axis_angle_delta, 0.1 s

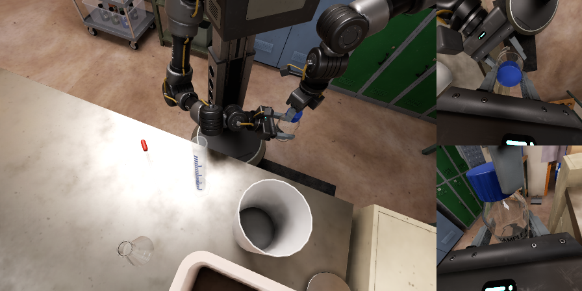R 390 -37 87, 35 90 -28, 93 -37 -1, 68. L 387 -46 172, 0 0 -100, -30 95 0, 46. Camera 662 -470 753, -40 23 -89, 39 92 6

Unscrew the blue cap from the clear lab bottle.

right position: 0.0 0.0 0.1; rotation: -0.09 -0.34 -0.94 0.7; gripper: 5.8
left position: 0.1 0.0 0.0; rotation: -0.02 0.00 1.00 22.5; gripper: 3.6
